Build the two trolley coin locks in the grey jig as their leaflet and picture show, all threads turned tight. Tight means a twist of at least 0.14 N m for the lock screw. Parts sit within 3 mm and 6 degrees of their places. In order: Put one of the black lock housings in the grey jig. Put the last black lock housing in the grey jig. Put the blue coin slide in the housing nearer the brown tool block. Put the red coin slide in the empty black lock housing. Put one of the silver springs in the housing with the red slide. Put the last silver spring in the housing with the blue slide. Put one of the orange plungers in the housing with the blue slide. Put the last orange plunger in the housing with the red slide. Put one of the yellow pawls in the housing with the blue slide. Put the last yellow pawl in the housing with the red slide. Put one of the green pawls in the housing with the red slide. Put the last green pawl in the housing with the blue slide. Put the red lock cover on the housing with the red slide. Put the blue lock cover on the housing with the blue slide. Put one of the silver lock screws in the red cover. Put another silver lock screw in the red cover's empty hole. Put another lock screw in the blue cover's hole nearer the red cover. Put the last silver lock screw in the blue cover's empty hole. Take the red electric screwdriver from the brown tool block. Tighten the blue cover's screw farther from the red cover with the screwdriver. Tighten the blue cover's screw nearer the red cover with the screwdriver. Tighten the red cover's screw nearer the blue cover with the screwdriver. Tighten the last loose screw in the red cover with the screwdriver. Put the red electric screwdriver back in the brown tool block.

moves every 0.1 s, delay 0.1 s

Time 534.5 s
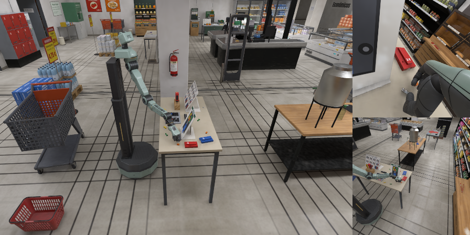C531 R496808655500600501558500418011t522535629i523578630m508552590r487548580e419734740

R501513501
R499509499
R500505500
R500502500
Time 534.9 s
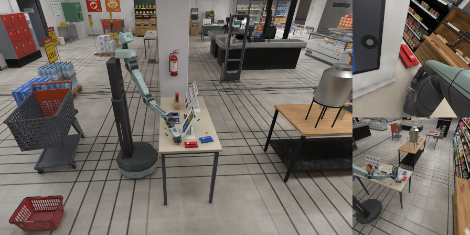C531 R497813656500600501557501418011t522535629i523578630m508552590r487548580e420733739

hold
hold
R500500500t500501500i500499500
Rt500505500i500495500
hold
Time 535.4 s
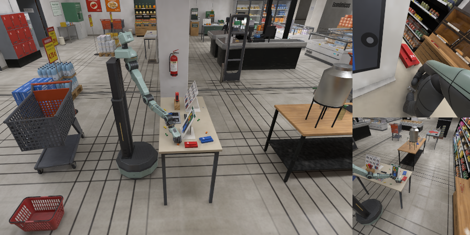C531 R497814656500600500557500418009t522536629i523577630m508552590r487548580e420733739

Ri501495500
Ri501495500
Rt500501500i501495500
Rt500501500i500495500
